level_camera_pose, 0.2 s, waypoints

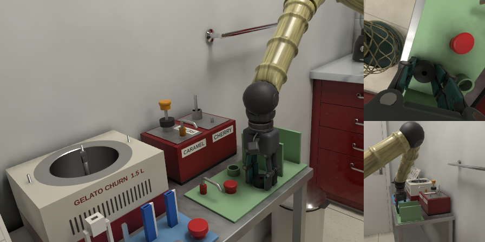R 174 468 757, 0 100 0, -71 0 70, 46. Camera 496, -3 34 94, 99 10 0
R544617439500600500429500570046

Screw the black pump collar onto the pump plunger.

R544615439500600500429500570037
